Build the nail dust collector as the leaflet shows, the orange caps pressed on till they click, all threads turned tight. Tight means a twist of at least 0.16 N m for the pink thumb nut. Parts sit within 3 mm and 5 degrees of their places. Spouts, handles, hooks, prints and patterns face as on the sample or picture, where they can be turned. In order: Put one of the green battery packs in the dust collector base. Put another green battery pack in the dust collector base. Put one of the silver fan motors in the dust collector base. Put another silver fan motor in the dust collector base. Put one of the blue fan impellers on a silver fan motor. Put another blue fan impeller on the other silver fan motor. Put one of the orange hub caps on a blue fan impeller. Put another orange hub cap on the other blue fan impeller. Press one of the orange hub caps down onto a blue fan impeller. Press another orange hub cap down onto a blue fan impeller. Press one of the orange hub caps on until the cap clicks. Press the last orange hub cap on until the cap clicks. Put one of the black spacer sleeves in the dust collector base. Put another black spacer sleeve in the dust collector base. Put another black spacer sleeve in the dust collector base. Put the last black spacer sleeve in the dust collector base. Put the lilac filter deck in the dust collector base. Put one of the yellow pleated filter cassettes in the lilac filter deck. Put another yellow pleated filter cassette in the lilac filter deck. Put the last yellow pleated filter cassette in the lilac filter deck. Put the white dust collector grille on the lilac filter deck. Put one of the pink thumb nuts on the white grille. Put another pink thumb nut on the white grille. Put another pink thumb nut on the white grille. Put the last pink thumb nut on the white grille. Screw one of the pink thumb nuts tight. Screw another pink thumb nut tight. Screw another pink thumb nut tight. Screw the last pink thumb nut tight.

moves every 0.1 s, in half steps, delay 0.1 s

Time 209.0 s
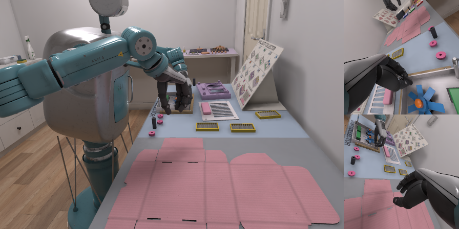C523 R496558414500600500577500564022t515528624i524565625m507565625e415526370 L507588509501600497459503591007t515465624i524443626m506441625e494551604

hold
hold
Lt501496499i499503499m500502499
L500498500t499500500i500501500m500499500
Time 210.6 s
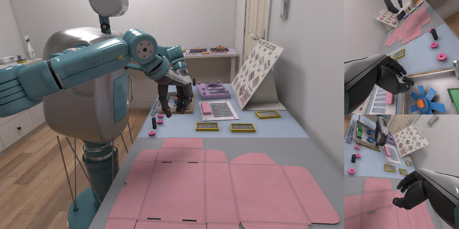C523 R497560411500600500575500566027t515526624i524568625m507568625e415526370 L507584509501600497458503591026t515473625i523433626m506432626e495550604

R521550440500476500500 L502408515
R519542448500480500500 L506422546502500501500
R514528464500486500500 L509448579e461458565
R508514484 L511470599
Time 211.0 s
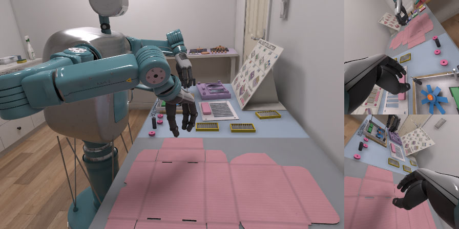C523 R501569400500600500564500577028t515525624i524568625m507569625e418528370 L508567515501600498458503591026t515474625i523433626m506432626e496541607

R503504495498498499500 L512482605
L512486605502500501500
L512488607
R500500500 L512488607
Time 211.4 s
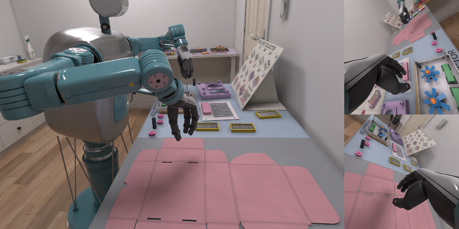C523 R502570399500600500563500578028t515525624i524568625m507569625e419528370 L511563538501600498458502591026t515474625i523433626m506432626e480536624

L512488607503500499500
L512488607504500500500
L512488605
L511488602
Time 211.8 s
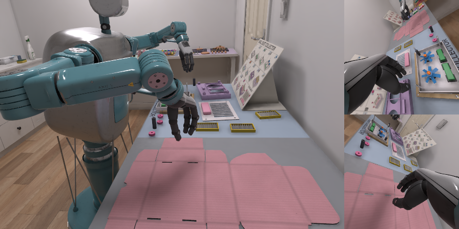C523 R502570399500600500563500578028t515525624i524568625m507569625e419528370 L513561560501600499458501591026t515474625i523433626m506432626e462532635

L511488595
L508492574
L507494549
L503498525
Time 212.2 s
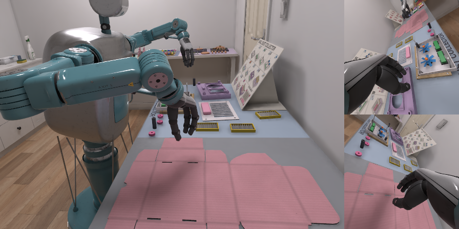C523 R502570399500600500563500578028t515525624i524568625m507569625e419528370 L515558578501600499458501591026t515474625i523433626m506432626e450527639

L502500508502500501500
hold
hold
hold
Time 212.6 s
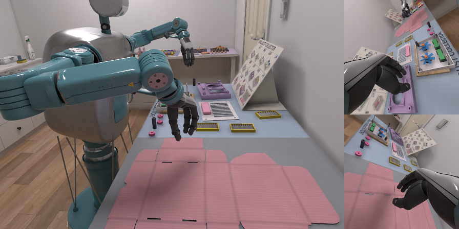C523 R502570399500600500563500578028t515525624i524568625m507569625e419528370 L515558580500600500458500591026t515474625i523433626m506432626e449527639

B500498500
B500493500
B500485500
B500477500
B500470500
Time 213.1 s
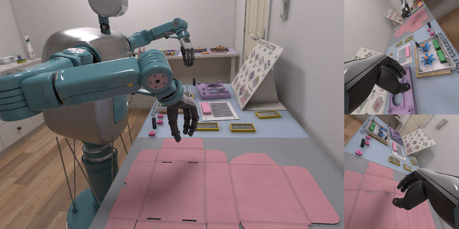C523 R502570396500600499563500578028t515525624i524568625m507569625e419528367 L515558577500600500458500591026t515474625i523433626m506432626e449527636

B500463500
B500457500
B500451500
B500446500
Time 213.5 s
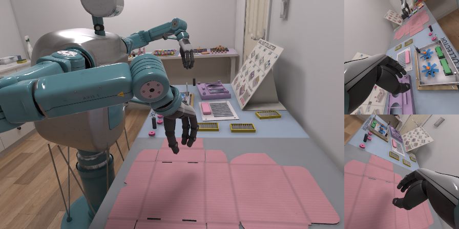C523 R500570380500600500563500578028t515525624i524568625m507569625e417528351 L513558561500600500459500591026t515474625i523433626m506432626e447527620

B500441501
B500437501
B500434500
B500432500
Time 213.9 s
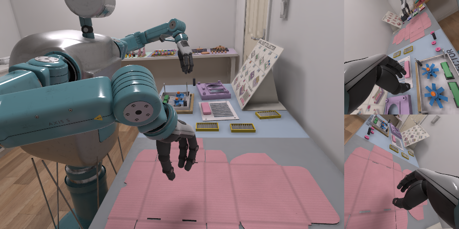C523 R497570354500600500563500578028t515525624i524568625m507569625e414528325 L510558536500600500458500591026t515474625i523433626m506432626e444527595

B500431500
B500431500
B500431500
B500432501
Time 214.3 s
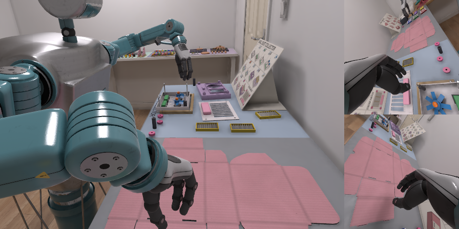C523 R494570324500600500563500578028t515525624i524568625m507569625e411528295 L507558505500600500458500591026t515474625i523433626m506432626e441527564

B501434501
B501437500
B500441500
B500445500
